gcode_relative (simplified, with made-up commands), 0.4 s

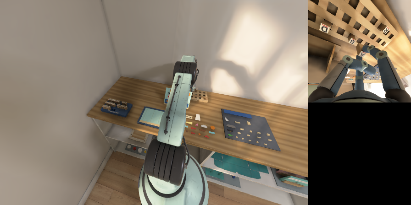R -97 -696 105, -26 -3 -97, -96 -10 26, 26, tips 0 29 102, 16 8 150, -15 7 150. Base. Head -73 46. Camera -9 133 728, 20 -67 -72, -96 -28 0

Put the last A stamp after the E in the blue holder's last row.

G91 G1 X107.9 Y-0.6 Z16.5 A0.0 B-0.4 C23.4 S11.0
